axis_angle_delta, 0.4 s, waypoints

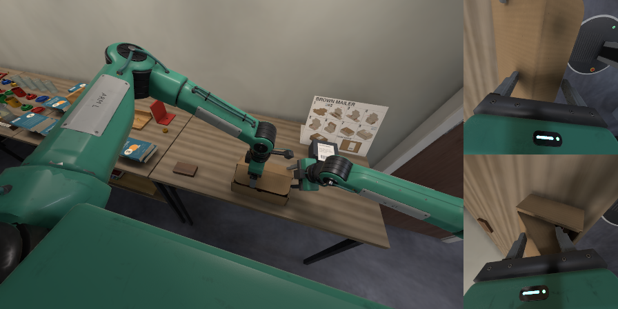R 548 -103 121, 32 41 -85, -87 -24 -44, 63. L 502 36 157, 6 1 -100, -100 3 -6, 92. Base. Camera 130 21 709, 61 18 -77, 29 -96 0

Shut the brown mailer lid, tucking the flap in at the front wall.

right position: 0.1 -5.0 2.8; rotation: -0.08 0.99 0.12 0.1; gripper: 5.0
left position: 1.4 0.0 -0.6; rotation: -0.02 -1.00 -0.07 5.0; gripper: 5.0
base: 0.0 0.0 0.0
